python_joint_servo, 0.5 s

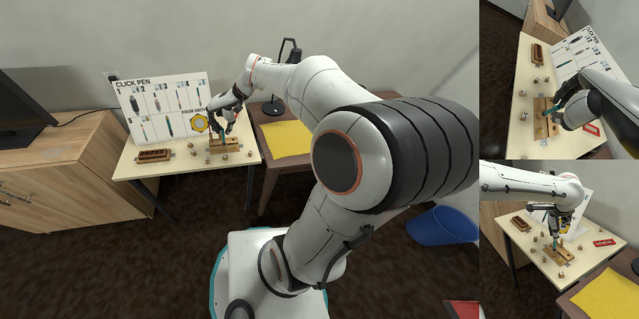R joints -8 2 107 20 62 -89, 559 185 135, 3 -2 -100, 46 89 0, 19, tips 21 47 176, 34 87 178, 9 87 178, -14 57 94, -30 55 85. Torso joints 305. Base. Camera 16 151 605, 62 -5 -78, -7 -100 0
arm.servo_j([-0.138, 0.028, 1.859, 0.340, 1.077, -1.558])
arm.gripper.move(0.019)
arm.move_thumb(0.021, 0.047, 0.176)
arm.move_index(0.034, 0.087, 0.178)
arm.move_middle(0.009, 0.087, 0.178)
arm.move_ring(-0.014, 0.057, 0.094)
arm.move_little(-0.030, 0.055, 0.085)
torso.move(0.305)
base.move(0.000, 0.000, 0.000)

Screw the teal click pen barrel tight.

arm.servo_j([-0.114, 0.354, 1.453, 0.063, 1.816, -2.450])
arm.move_little(-0.030, 0.055, 0.084)
